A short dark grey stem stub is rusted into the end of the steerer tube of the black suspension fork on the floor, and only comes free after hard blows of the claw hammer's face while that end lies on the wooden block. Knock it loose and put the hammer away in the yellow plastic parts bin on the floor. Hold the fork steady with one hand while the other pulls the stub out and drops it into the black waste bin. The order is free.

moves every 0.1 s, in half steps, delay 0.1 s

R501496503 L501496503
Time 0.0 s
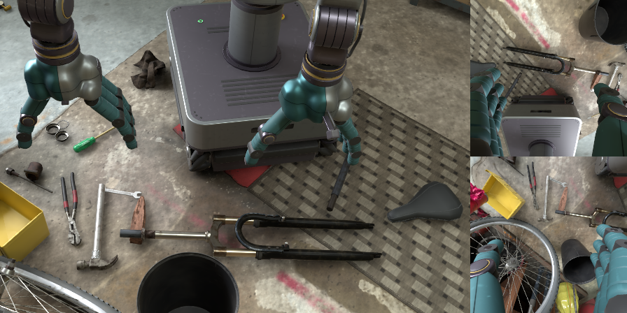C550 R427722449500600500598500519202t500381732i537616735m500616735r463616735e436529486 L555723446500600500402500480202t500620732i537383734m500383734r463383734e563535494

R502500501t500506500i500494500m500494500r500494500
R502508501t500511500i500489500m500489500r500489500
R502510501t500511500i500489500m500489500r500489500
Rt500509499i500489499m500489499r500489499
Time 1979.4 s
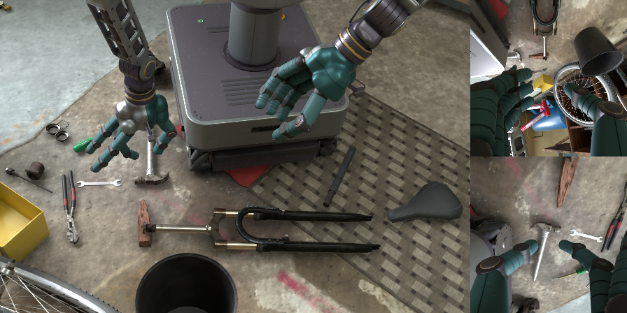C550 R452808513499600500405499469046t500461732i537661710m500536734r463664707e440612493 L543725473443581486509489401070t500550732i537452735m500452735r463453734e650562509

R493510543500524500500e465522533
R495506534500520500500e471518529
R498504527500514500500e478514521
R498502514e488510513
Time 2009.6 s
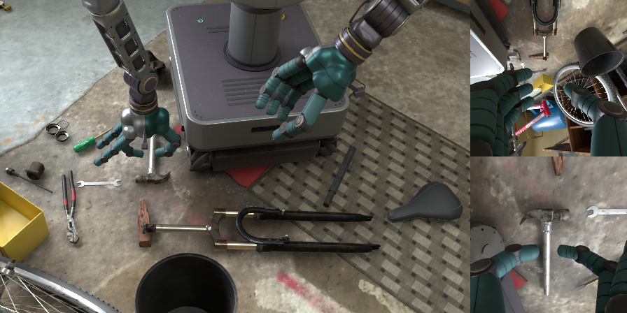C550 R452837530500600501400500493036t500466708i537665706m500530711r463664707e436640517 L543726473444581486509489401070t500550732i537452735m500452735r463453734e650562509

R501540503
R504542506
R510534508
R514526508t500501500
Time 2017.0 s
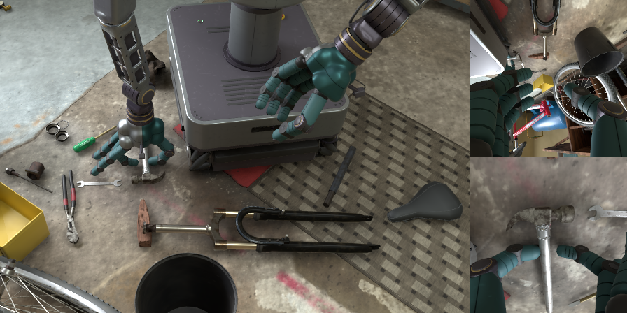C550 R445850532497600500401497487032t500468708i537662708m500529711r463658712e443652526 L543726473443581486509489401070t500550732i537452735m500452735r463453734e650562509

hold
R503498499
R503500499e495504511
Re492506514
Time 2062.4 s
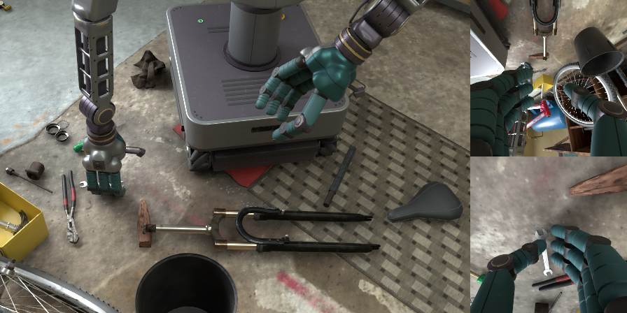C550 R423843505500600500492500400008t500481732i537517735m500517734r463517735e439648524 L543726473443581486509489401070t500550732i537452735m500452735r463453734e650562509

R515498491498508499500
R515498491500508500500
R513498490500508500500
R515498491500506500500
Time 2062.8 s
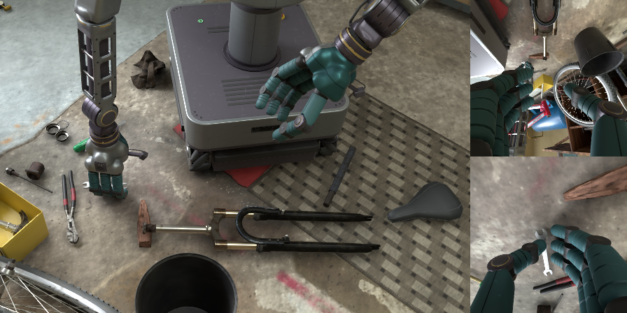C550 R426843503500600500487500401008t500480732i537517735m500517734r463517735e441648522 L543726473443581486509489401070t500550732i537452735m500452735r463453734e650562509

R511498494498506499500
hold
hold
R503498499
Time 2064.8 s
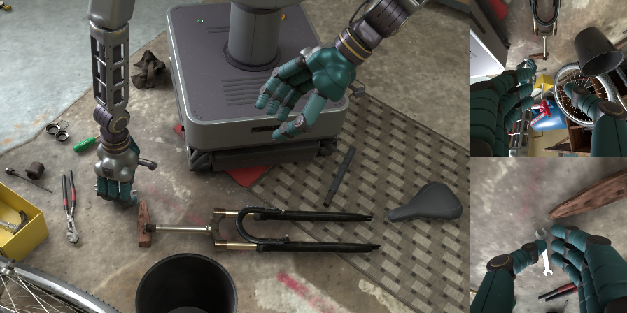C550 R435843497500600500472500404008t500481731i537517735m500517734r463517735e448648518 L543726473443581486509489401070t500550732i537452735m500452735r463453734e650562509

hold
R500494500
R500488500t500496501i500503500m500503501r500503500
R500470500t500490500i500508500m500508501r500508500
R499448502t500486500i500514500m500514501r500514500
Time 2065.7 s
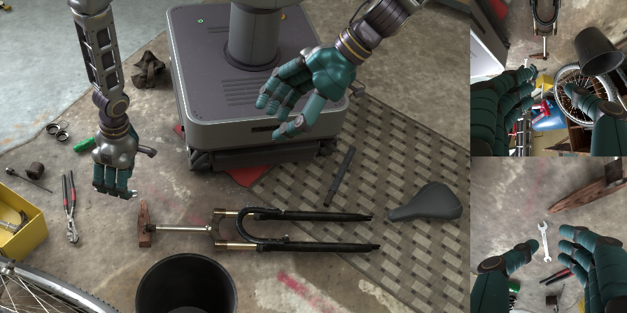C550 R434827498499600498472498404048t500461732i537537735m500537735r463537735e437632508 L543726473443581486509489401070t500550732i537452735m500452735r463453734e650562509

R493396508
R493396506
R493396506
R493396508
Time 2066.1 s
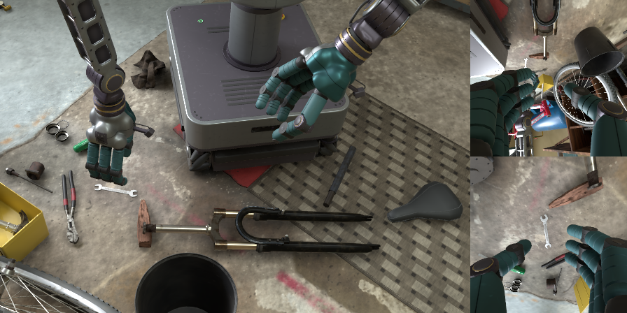C550 R433806499499600498472498404078t500445732i537552735m500552735r463552735e427611500 L543726473443581486509489401070t500550732i537452735m500452735r463453734e650562509

R493396508
R493396506
R494400504
R495406507
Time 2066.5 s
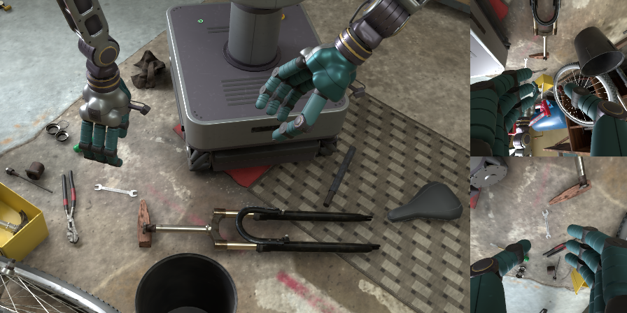C550 R431785500499600498472498404079t500445732i537552735m500552735r463552735e420590496 L543726473443581486509489401070t500550732i537452735m500452735r463453734e650562509

R495418507
R495430507
R496444505
R497456503
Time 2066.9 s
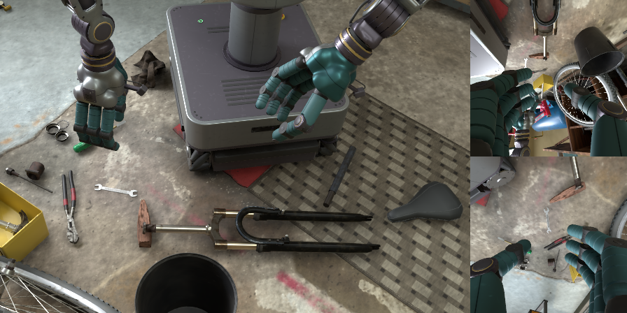C550 R430770501499600499472499404079t500445732i537552735m500552735r463552735e417574495 L543726473443581486509489401070t500550732i537452735m500452735r463453734e650562509

R499474502
hold
hold
hold
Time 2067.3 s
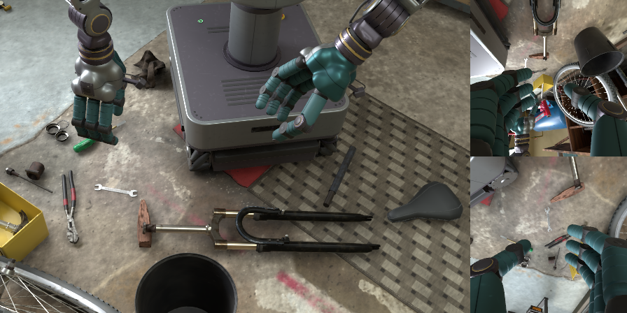C550 R430766501500600500472500404079t500445732i537552735m500552735r463552735e417568495 L543726473443581486509489401070t500550732i537452735m500452735r463453734e650562509

hold
hold
hold
hold
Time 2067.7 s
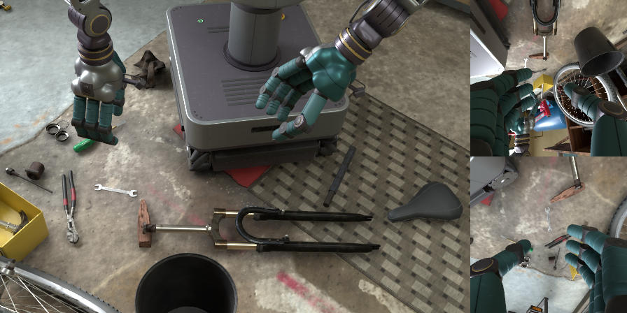C550 R430766501500600500472500404079t500445732i537552735m500552735r463552735e417569494 L543726473443581486509489401070t500550732i537452735m500452735r463453734e650562509

hold
hold
hold
hold
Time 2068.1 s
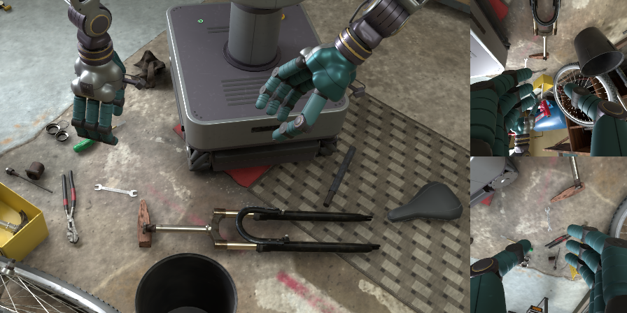C550 R430766501500600500472500404079t500445732i537552735m500552735r463552735e417569494 L543726473443581486509489401070t500550732i537452735m500452735r463453734e650562509

done
